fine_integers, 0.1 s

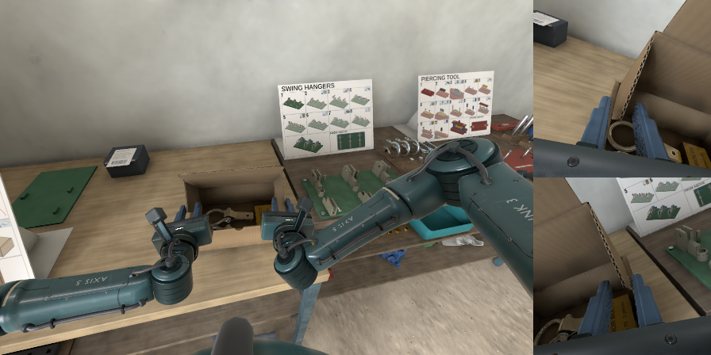R 511 -95 122, 97 -5 -23, -8 -99 -12, 24. L 513 135 125, 97 5 -23, 7 -99 11, 27. Base. Camera 114 -10 539, 77 -9 -63, -12 -99 0
51122,-9546,12193,-24230,2139,-19134,2441,51348,13491,12548,24220,1978,19275,2656,0,0,0

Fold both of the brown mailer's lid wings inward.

49674,-9679,12987,-25702,2440,-17758,2930,49889,13677,13373,25789,2253,17805,2987,-17,17,1
